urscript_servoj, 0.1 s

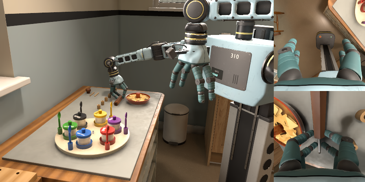R joints 4 80 -15 56 -90 93 -173, 283 -643 31, -23 20 -95, 73 -61 -31, 22, tips 18 -20 130, 19 19 130, -19 12 128, -19 -12 128. L joints 143 37 -119 105 -50 87 -34, 411 139 335, 0 0 -100, 0 -100 0, 112, tips 19 66 131, 19 -66 131, -19 -66 131, -19 66 131. Torso joints 667. Base. Camera 864 659 561, -44 -83 -33, -89 46 2
servoj([0.0637, 1.3939, -0.2628, 0.9689, -1.5658, 1.6149, -3.0136]) # right
rq_move(204) # right
set_thumb([0.018, -0.020, 0.130]) # right
set_index([0.019, 0.019, 0.130]) # right
set_middle([-0.019, 0.012, 0.128]) # right
set_ring([-0.019, -0.012, 0.128]) # right
servoj([2.4924, 0.6478, -2.0822, 1.8405, -0.8687, 1.5213, -0.5877]) # left
rq_move(0) # left
set_thumb([0.019, 0.066, 0.131]) # left
set_index([0.019, -0.066, 0.131]) # left
set_middle([-0.019, -0.066, 0.131]) # left
set_ring([-0.019, 0.066, 0.131]) # left
set_torso([0.667])
set_base([0.000, 0.000, 0.0000])

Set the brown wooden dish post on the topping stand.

servoj([0.0115, 1.4228, -0.2493, 0.9960, -1.5279, 1.5851, -2.9988]) # right
rq_move(238) # right
set_thumb([0.018, -0.014, 0.129]) # right
set_index([0.019, 0.011, 0.128]) # right
set_middle([-0.019, 0.013, 0.128]) # right
set_ring([-0.019, -0.013, 0.128]) # right
servoj([2.4921, 0.6465, -2.0819, 1.8395, -0.8684, 1.5214, -0.5875]) # left
set_base([0.000, 0.000, 0.0001])
